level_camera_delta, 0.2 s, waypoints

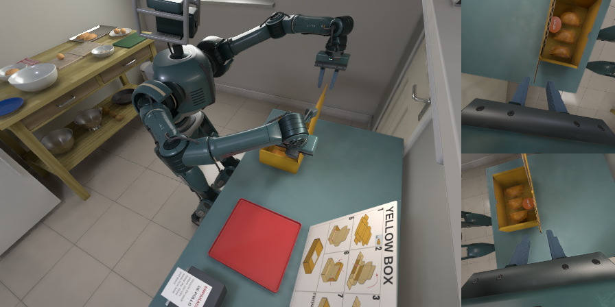R 176 544 513, 26 85 47, 88 -1 -47, 34. L 344 509 825, -6 99 -14, -88 1 48, 34. Base. Camera 755, -5 73 68, 100 7 0

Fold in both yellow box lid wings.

R508527513500501499500 L499524498500500500500 B500500500
